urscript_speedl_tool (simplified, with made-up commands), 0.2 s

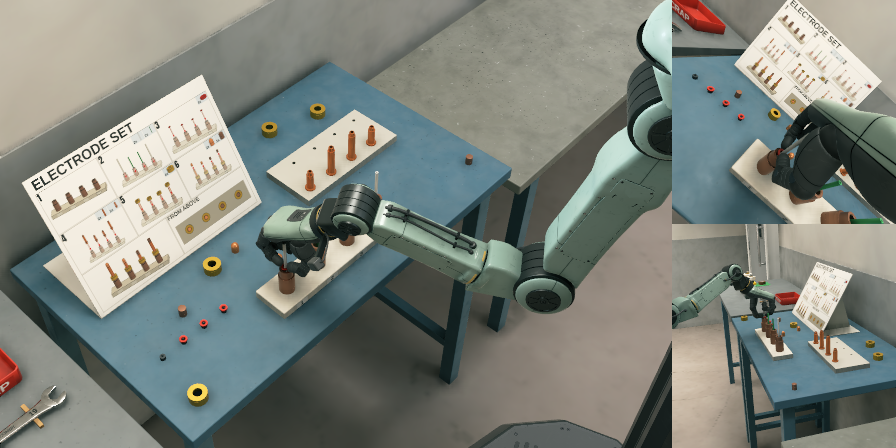R -93 1320 1102, -7 100 5, -83 -8 55, 2, tips 22 40 129, 25 68 132, 8 54 76, -14 51 67. Base. Camera 1402, 0 74 68, 100 0 0

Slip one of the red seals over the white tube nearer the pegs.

speedl(in_tool([0.000, 0.000, 0.000, 0.00, 0.00, 0.00]), a=5)
rq_move(255)
set_thumb([0.003, -0.034, 0.015])
set_index([-0.005, 0.030, 0.018])
set_middle([0.000, 0.000, 0.000])
set_ring([0.000, 0.000, 0.000])
set_base([0.000, 0.000, 0.00])
